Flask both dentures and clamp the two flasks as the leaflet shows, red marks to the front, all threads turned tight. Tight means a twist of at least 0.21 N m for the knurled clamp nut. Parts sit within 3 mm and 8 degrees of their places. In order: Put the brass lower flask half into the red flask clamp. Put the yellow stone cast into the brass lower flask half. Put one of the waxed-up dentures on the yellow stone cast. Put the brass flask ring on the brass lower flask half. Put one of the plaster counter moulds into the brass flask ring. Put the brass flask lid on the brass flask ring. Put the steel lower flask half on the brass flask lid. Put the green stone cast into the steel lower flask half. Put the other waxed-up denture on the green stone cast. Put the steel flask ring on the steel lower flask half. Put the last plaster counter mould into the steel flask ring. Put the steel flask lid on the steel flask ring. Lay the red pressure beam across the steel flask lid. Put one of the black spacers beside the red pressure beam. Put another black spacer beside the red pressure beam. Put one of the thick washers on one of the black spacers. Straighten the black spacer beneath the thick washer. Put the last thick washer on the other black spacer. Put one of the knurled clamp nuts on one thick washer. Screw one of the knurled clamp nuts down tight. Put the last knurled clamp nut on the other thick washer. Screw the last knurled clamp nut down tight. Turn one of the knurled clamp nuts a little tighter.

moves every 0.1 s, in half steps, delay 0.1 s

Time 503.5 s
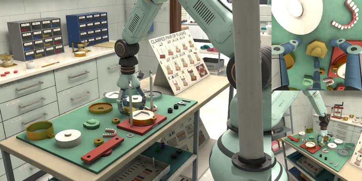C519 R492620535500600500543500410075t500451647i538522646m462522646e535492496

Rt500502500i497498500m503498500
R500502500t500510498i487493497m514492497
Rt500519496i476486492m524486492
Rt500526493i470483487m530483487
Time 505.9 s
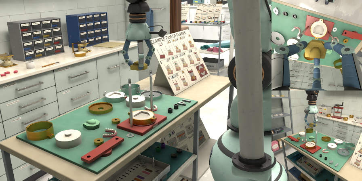C519 R505570508500600501418500443046t500465646i525514645m475515645e568466464

R503604491
R501612498
R500610500
R500602500
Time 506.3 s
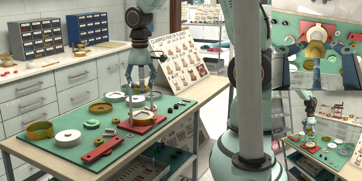C519 R506594507501600500416501446046t500465646i525514645m475515645e557470472

R500588500
R500564500
R502540501i485493495m514490495
R502516501
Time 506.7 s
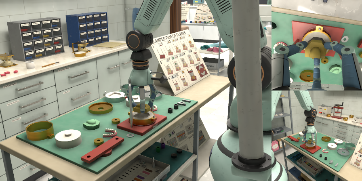C519 R506608507501600500416500446047t500465646i525515645m475515645e548476478

R500504500
hold
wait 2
R499500497
R499502496
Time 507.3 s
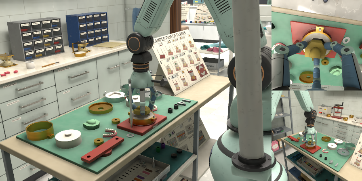C519 R506609507500600500416500446047t500465646i525515645m474514646e547476478

R498504495
R497504497
R498506499500502500500
R500508500
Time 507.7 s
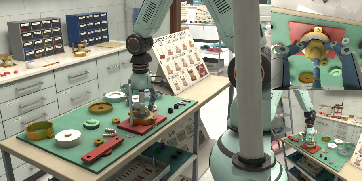C519 R505610506500600500415500447047t500465646i525515645m474514646e547476478

R502508501
R500508500
R500508500
R500510500
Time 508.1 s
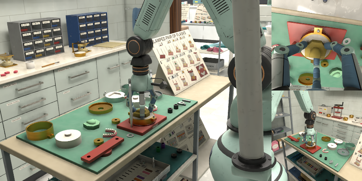C519 R505612506500600500415500447046t500465646i524515645m474514646e545477479

R500510500i487492495m516491493
R500498500
hold
R500500500
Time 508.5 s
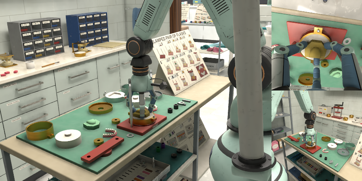C519 R505612506500600500415500447046t500465646i525515646m475514646e545477479

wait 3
Rt500507498i491496497m509494497
Rt500501500i498499500m502499500
Rt500498500i501501500m499501500
Rt500496500i503502500m497502500
Rt500494500i508505500m492505500
Rt500494500i509505500m491506500
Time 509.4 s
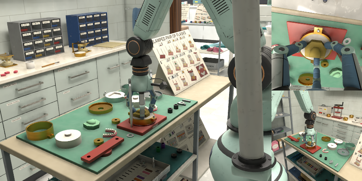C519 R505612506500600500415500447052t500461646i527516646m472516646e545477479

Rt500499500m491505500
hold
R500492500m499501500
R500470500i501501501m501500501
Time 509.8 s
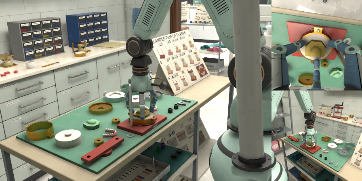C519 R505612506500600500415500447067t500459646i535520646m463521646e546477479

R503444499i501500501
R503416499m501499500
R500396500
R500386500i499500500
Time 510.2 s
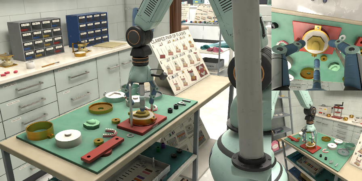C519 R505597506500600500415500447067t500459646i536521647m465521647e557470471

R501382503498498499500
R502384511498496499500
R507390528498494499500
R517406555500488500500
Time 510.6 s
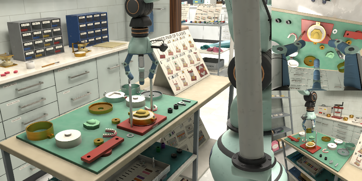C519 R506572508500600500416500445066t500459646i535521647m465520646e568466464

R525430581501480498500
R531464600501474498500
R531504604501470498500
R528546595501468498500
